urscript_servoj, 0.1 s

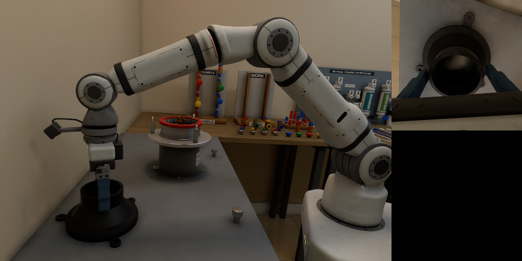R joints -30 43 71 0 66 -14, 624 333 890, -1 0 -100, 69 -72 -1, 104. Torso joints 393. Camera 268 748 1175, 32 -91 -25, -94 -34 6
servoj([-0.5320, 0.7562, 1.2307, 0.0042, 1.1599, -0.2367])
rq_move(15)
set_torso([0.393])

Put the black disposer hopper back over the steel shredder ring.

servoj([-0.5334, 0.7557, 1.2322, 0.0042, 1.1591, -0.2353])
rq_move(107)
